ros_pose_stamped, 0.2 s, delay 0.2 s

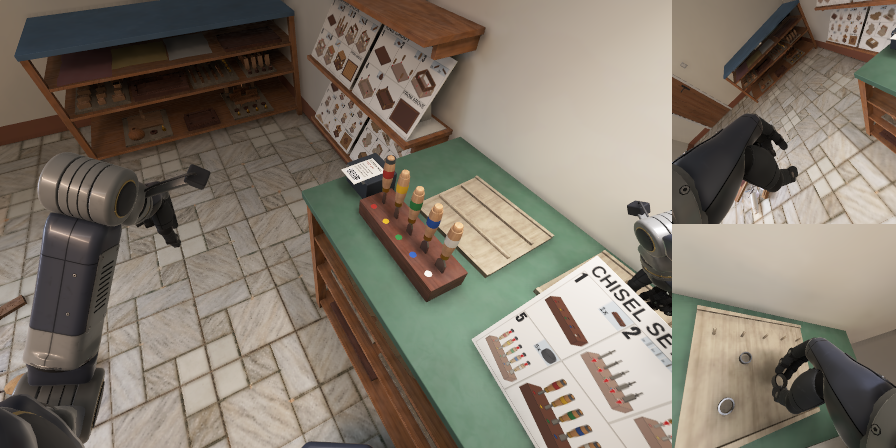R 454 -609 99, -3 11 -99, -11 -99 -10, 17, tips 15 31 124, 24 63 125, 6 63 125, -10 42 57, -22 41 52. L 460 308 272, 0 0 -100, -91 -42 0, 17, tips 15 -25 125, 15 -69 126, 6 -43 74, -10 -41 66, -21 -39 59. Base. Camera 111 2 717, 65 3 -76, 4 -100 0
right_pose: {position: {x: 0.4535, y: -0.6089, z: 0.0993}, orientation: {x: -0.997, y: 0.055, z: 0.016, w: 0.053}}
right_gripper: {position: 0.0171}
right_thumb: {thumb_x: 0.0152, thumb_y: 0.0309, thumb_z: 0.1238}
right_index: {index_x: 0.0242, index_y: 0.0628, index_z: 0.1253}
right_middle: {middle_x: 0.0056, middle_y: 0.0633, middle_z: 0.1251}
right_ring: {ring_x: -0.0102, ring_y: 0.0416, ring_z: 0.0565}
right_little: {little_x: -0.0218, little_y: 0.0415, little_z: 0.0517}
left_pose: {position: {x: 0.4602, y: 0.3079, z: 0.2721}, orientation: {x: 0.843, y: -0.539, z: 0.001, w: 0.000}}
left_gripper: {position: 0.0167}
left_thumb: {thumb_x: 0.0153, thumb_y: -0.0246, thumb_z: 0.1247}
left_index: {index_x: 0.0149, index_y: -0.0694, index_z: 0.1258}
left_middle: {middle_x: 0.0065, middle_y: -0.0432, middle_z: 0.0737}
left_ring: {ring_x: -0.0098, ring_y: -0.0407, ring_z: 0.0664}
left_little: {little_x: -0.0215, little_y: -0.0389, little_z: 0.0593}
base: {forward: 0.0000, left: 0.0000, turn_left: 0.000}

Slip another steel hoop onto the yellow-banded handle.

right_pose: {position: {x: 0.5009, y: -0.5289, z: 0.1341}, orientation: {x: -0.997, y: -0.025, z: 0.015, w: 0.075}}
right_gripper: {position: 0.0025}
right_thumb: {thumb_x: 0.0160, thumb_y: 0.0433, thumb_z: 0.1204}
right_index: {index_x: 0.0229, index_y: 0.0564, index_z: 0.1235}
right_middle: {middle_x: 0.0056, middle_y: 0.0565, middle_z: 0.1227}
right_ring: {ring_x: -0.0102, ring_y: 0.0436, ring_z: 0.0555}
right_little: {little_x: -0.0218, little_y: 0.0415, little_z: 0.0507}
left_pose: {position: {x: 0.4601, y: 0.3078, z: 0.2724}, orientation: {x: 0.843, y: -0.539, z: 0.001, w: 0.000}}
left_thumb: {thumb_x: 0.0153, thumb_y: -0.0239, thumb_z: 0.1242}
left_index: {index_x: 0.0152, index_y: -0.0698, index_z: 0.1254}
left_middle: {middle_x: 0.0064, middle_y: -0.0433, middle_z: 0.0740}
left_ring: {ring_x: -0.0098, ring_y: -0.0407, ring_z: 0.0659}
left_little: {little_x: -0.0212, little_y: -0.0390, little_z: 0.0592}
base: {forward: 0.0001, left: 0.0000, turn_left: 0.000}
